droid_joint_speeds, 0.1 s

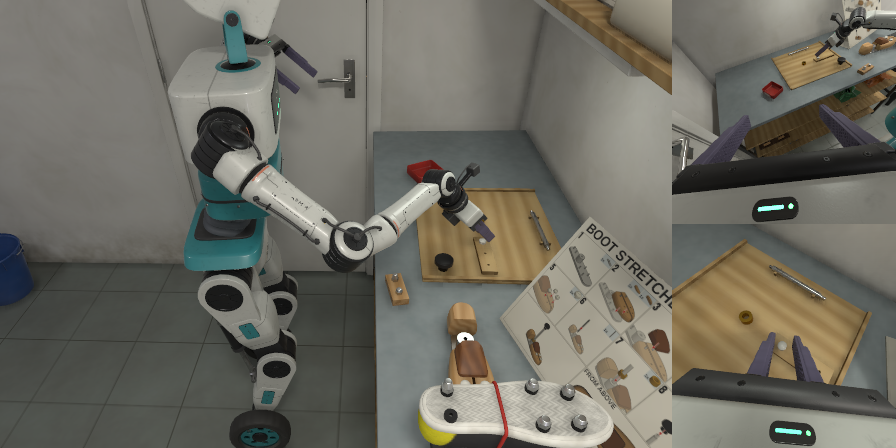R joints 53 26 -61 80 -142 58 29, 665 -104 58, 60 22 -77, 35 -94 0, 32. L joints -40 27 108 144 -56 101 -20, 204 377 321, 74 -32 -59, -40 -91 -2, 128. Torso joints 390. Base. Camera 248 -1067 843, 2 80 -60, 100 -5 -4

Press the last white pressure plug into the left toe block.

[-0.06, -0.07, -0.03, -0.18, -0.05, -0.16, -0.04, 0.75, 0.00, 0.00, 0.00, 0.00, 0.00, 0.00, 0.00, 0.00, 0.000, 0.000, 0.000, 0.00]
